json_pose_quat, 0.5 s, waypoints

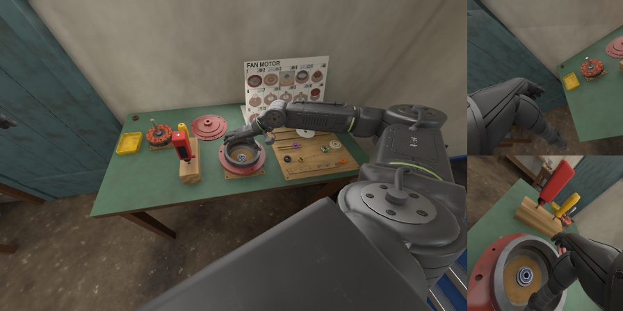R 460 -247 87, 1 2 -100, 63 77 2, 81, tips 13 -30 91, 18 109 92, 3 108 93, -10 109 89, -25 103 72. L 502 270 352, 0 0 -100, -100 0 0, 81, tips 13 10 103, 18 -89 104, 3 -90 105, -11 -90 102, -24 -88 86. Base. Camera 119 -34 569, 53 -27 -80, -46 -89 0
{"right": {"position": [0.460, -0.247, 0.087], "rotation": [0.002, 0.336, 0.942, 0.010], "gripper": 0.081, "thumb": [0.013, -0.030, 0.091], "index": [0.018, 0.109, 0.092], "middle": [0.003, 0.108, 0.093], "ring": [-0.010, 0.109, 0.089], "little": [-0.025, 0.103, 0.072]}, "left": {"position": [0.502, 0.270, 0.352], "rotation": [0.000, 0.707, -0.707, -0.001], "gripper": 0.081, "thumb": [0.013, 0.010, 0.103], "index": [0.018, -0.089, 0.104], "middle": [0.003, -0.090, 0.105], "ring": [-0.011, -0.090, 0.102], "little": [-0.024, -0.088, 0.086]}, "base": [0.000, 0.000, 0.000]}

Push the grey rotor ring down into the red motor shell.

{"right": {"position": [0.460, -0.247, 0.082], "rotation": [0.003, 0.478, 0.878, 0.008], "thumb": [0.012, -0.030, 0.090], "index": [0.018, 0.108, 0.091], "little": [-0.025, 0.104, 0.071]}, "left": {"position": [0.502, 0.269, 0.352]}}
